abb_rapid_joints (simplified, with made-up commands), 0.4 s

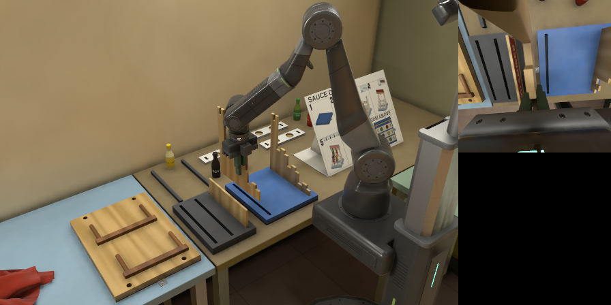R joints -48 31 102 2 49 46, 377 259 990, -3 0 -100, 0 -100 0, 8. Torso joints 521. Base. Camera -660 986 1844, 71 -47 -53, -56 -83 -3
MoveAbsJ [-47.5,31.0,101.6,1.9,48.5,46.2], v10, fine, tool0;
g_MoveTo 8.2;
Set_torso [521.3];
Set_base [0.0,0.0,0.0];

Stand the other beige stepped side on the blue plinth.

MoveAbsJ [-42.4,36.5,106.9,3.3,38.8,39.7], v200, fine, tool0;
g_MoveTo 0.3;
Set_base [0.0,0.1,0.0];
